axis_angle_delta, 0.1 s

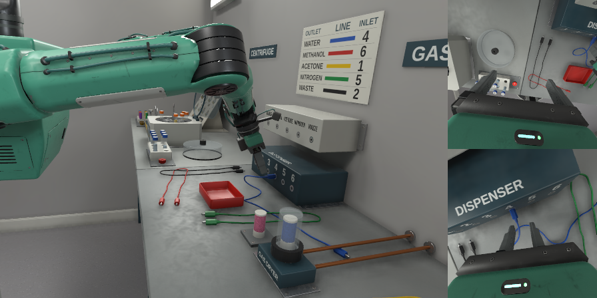R 711 -34 82, 39 -7 -92, -20 -98 -1, 32. L 627 277 282, 0 0 -100, 0 -100 0, 110. Base. Camera 316 -828 360, 31 92 -25, 95 -30 6

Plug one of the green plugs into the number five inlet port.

right position: -1.4 -1.1 0.3; rotation: -0.04 -0.02 -1.00 14.5
left position: 0.1 0.1 -0.1; rotation: -0.62 0.78 0.07 0.1
base: 0.0 0.0 0.0
